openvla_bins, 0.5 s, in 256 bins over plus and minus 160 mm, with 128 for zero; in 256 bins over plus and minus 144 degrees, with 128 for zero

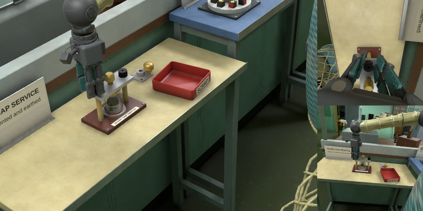R -184 -52 1454, 5 82 58, -56 -45 69, 30. Base. Camera 918, -6 -82 -58

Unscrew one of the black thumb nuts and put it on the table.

127 121 137 130 169 157 69 128 128 128
